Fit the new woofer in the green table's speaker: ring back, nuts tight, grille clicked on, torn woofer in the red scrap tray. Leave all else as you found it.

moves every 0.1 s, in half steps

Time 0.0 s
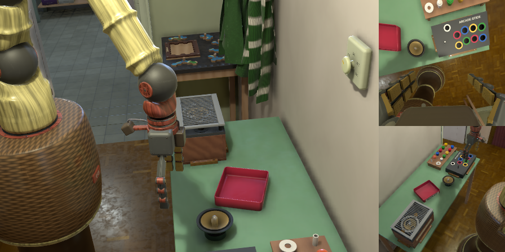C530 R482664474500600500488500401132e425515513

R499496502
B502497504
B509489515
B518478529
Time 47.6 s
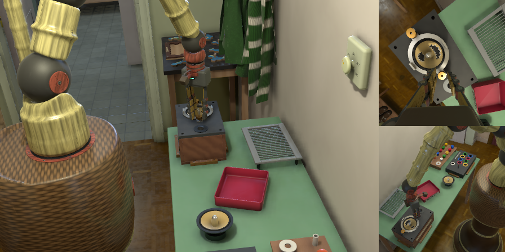C530 R500696623500600500583500445032e460540575

R499496497500622500500
R499496497500622500500
R499496497500620500500
R497498498500620500500
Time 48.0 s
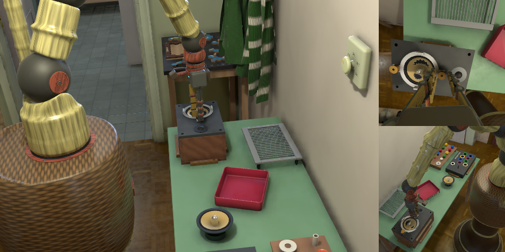C530 R500696623500600500515500401032e460540575

R498496499500622500500
R497496498500622500500
R499496497501622498500
R498498496501620498500
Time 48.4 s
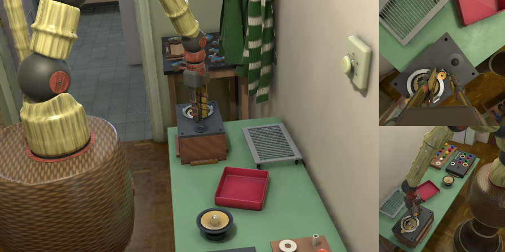C530 R500696623500600500437500423032e460541575

R499496497500620500500
R497496498502620501500
R498496499502622501469
R498496496500622500500
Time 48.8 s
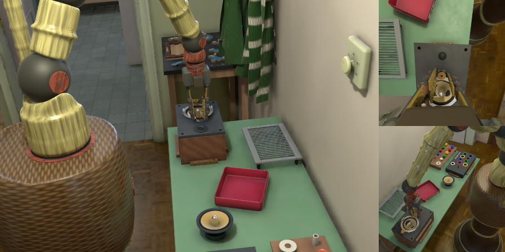C530 R500696623500600501400500495032e460541575

R499496497500614500500
R498496499500574500500
R498496499500532500500
hold
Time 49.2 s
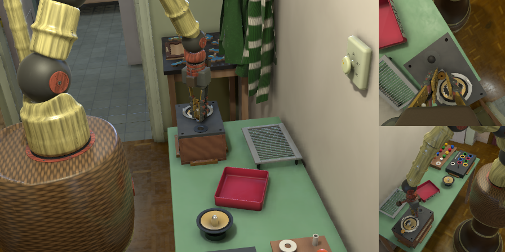C530 R500696623500600500412500547022e461541575

R499496497
hold
Re505500511
hold
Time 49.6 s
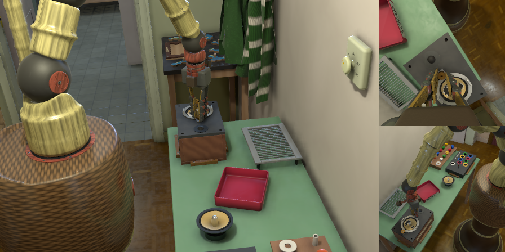C530 R500696623500600500412500547021e461541575

hold
hold
R499496497501454498500
R499496497501408498500
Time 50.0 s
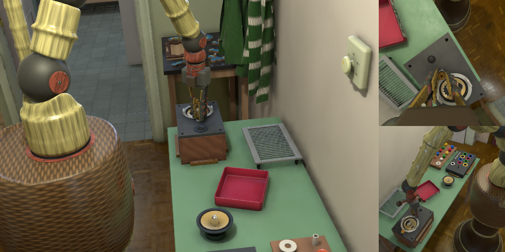C530 R500696623500600500408500539021e461540576

R499496497501380498500
R499496497501378498500
R499496497501378498500
R498496499501378498500
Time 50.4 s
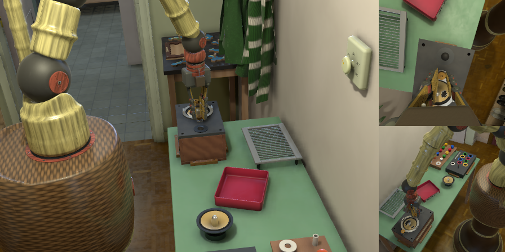C530 R500696623500600500409500459021e461540576

R498496499501380498500
R498496499501380498500
R498496499500380500500
R498496499500378500500
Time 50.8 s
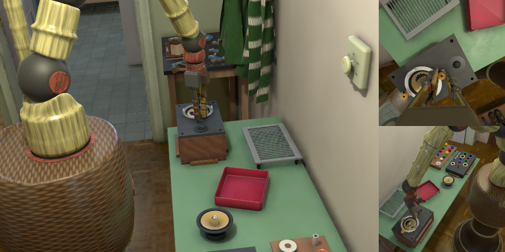C530 R500696623500600500469500405021e461540575

R498496499500378500500
R498496499500378500500
R498496499500380500500
R497496498500380500500
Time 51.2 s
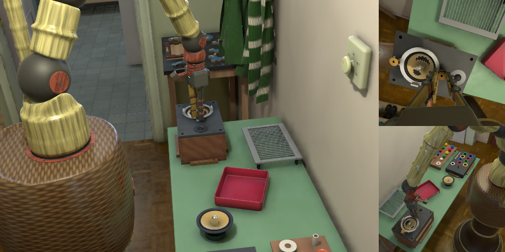C530 R500696623500600500550500413021e461540576

R497496498500378500500
R497496498500378500500
R497496498500378500500
R497496498502380501500
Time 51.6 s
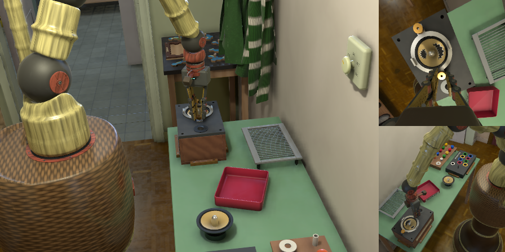C530 R500696623501600500598499479021e460540576

R497496498500380500500
R497496498500380500500
R497494498500378500500
R498494496500378500500
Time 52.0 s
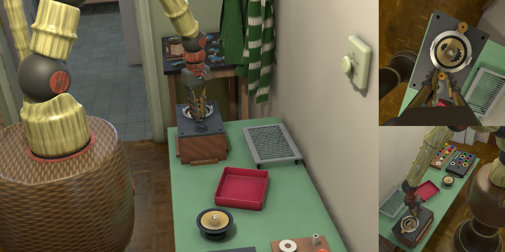C530 R500696623501600500581499558021e460540575

R498494496500378500500
R498494496500380500500
R498494496500380500500
R498494496500378500500
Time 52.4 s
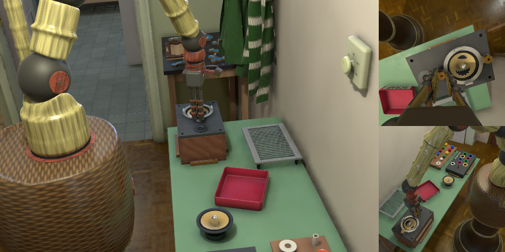C530 R500695623500600500512500599021e460540575

R498494496500378500500
R497494498500386500500
R497494498500426500500
R499496497500468500500
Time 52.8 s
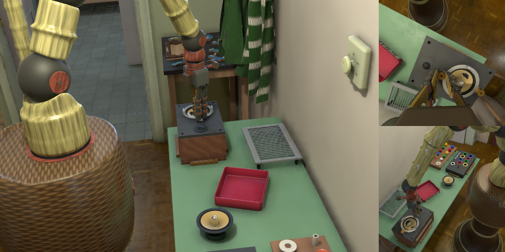C530 R499695623500600500443500582021e460540575

hold
hold
R498496499
R499490497501510498500
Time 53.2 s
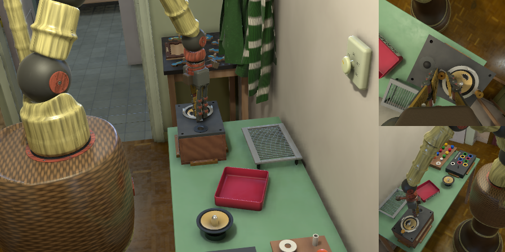C530 R500695623500600500441500580021e460540575

R502480497501524498500
R517476492500536500500
R541482486500540500500
R557494483500542500500
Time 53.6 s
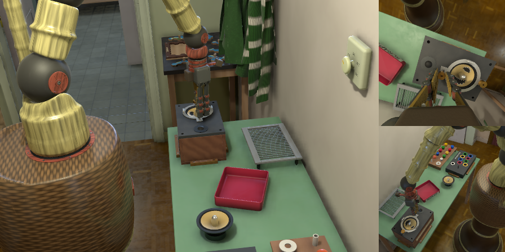C530 R503692622500600500459500591021e461539573

R560504482500542500500
R546512485500542500500
R524520490500540500500
R509522494501536498500
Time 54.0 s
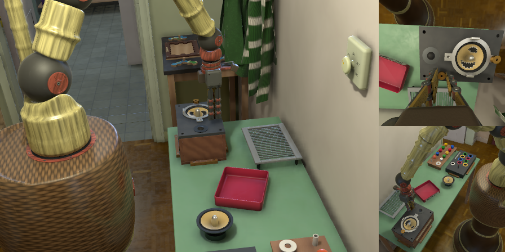C530 R513694619499600500486500599021e467542572

R501524496501526498500
R499518497501516498516
hold
hold
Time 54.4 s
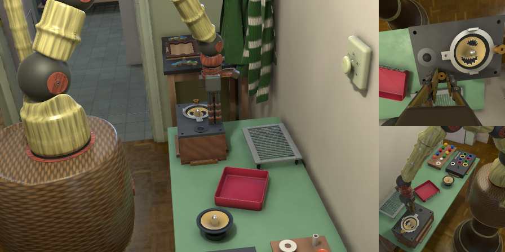C530 R514699619500600501500499600021e469545573

hold
hold
hold
hold
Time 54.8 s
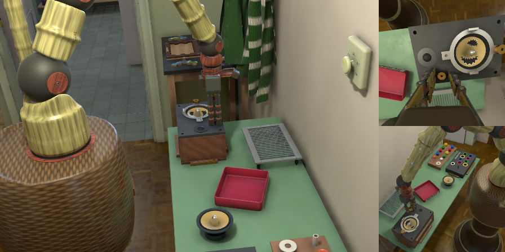C530 R514699619500600501500499600037e469545573

hold
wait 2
R497486498500516500500
R497472498500532500500
R497454501500540500500
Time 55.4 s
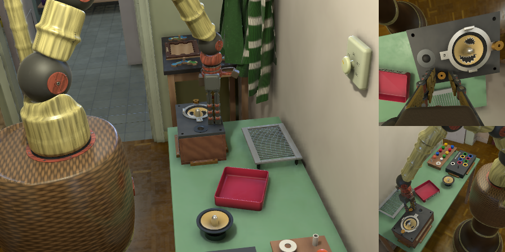C530 R514697619500600501510499600037e468544573

R496444507500542500505
R487454527500542500500
R477472549500542500500
R466490576500540500500
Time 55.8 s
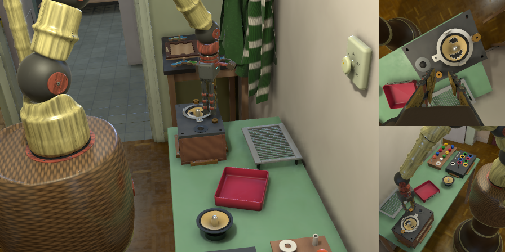C530 R511689624501600501538499593037e464540573

R459494593500540500500
R455496600500540500500
R454496597502542501500
R459496586502542501500
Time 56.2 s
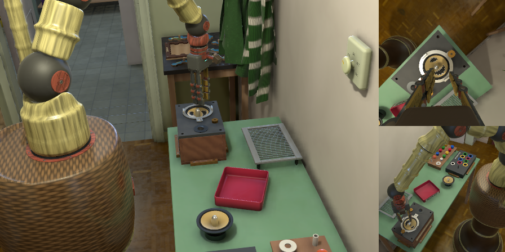C530 R503688644501600500562500578042e459544583

R465496570502540501500
R475494551502532501500
R483496532502522501500
R491496513
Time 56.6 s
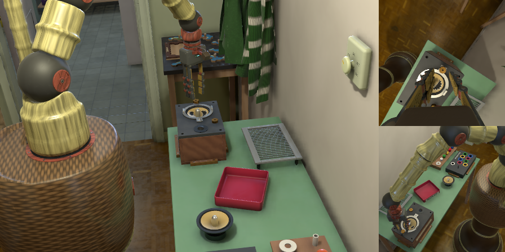C530 R497688656500600500578500562042e456548589

hold
R499496497501500498500
hold
hold
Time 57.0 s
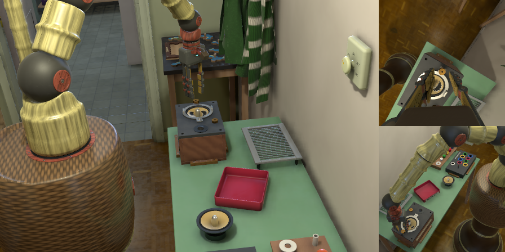C530 R497688656500600500579500561042e455548589

R499504497500516500493
R499514497500532500500
R499526497500540500500
R501530498502540501500
